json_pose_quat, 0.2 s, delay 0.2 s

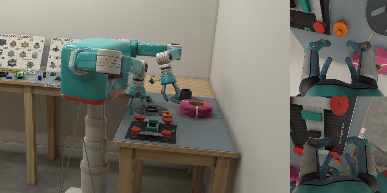R 309 -202 959, 1 0 -100, -90 44 -1, 53, tips 0 -34 124, 33 0 123, 0 33 123, -33 0 123. L 431 2 988, 31 -17 -94, -83 43 -35, 55, tips 0 34 123, 35 0 124, 0 -35 123, -35 0 123. Base. Camera 772 -1641 1471, -27 92 -28, 95 30 6
{"right": {"position": [0.309, -0.202, 0.959], "rotation": [0.005, -0.531, 0.847, -0.001], "gripper": 0.053, "thumb": [0.000, -0.034, 0.124], "index": [0.033, 0.000, 0.123], "middle": [0.000, 0.033, 0.123], "ring": [-0.033, 0.000, 0.123]}, "left": {"position": [0.431, 0.002, 0.988], "rotation": [0.091, -0.510, 0.841, -0.154], "gripper": 0.055, "thumb": [0.000, 0.034, 0.123], "index": [0.035, 0.000, 0.124], "middle": [0.000, -0.035, 0.123], "ring": [-0.035, 0.000, 0.123]}, "base": [0.000, 0.000, 0.000]}

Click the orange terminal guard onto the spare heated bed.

{"right": {"position": [0.278, -0.111, 0.958], "rotation": [0.031, -0.794, 0.608, -0.008], "gripper": 0.054, "thumb": [0.000, -0.035, 0.124], "index": [0.034, 0.000, 0.124], "middle": [0.000, 0.034, 0.123], "ring": [-0.034, 0.000, 0.123]}, "left": {"position": [0.417, 0.100, 1.010], "rotation": [0.116, -0.558, 0.797, -0.199], "ring": [-0.034, 0.000, 0.123]}}
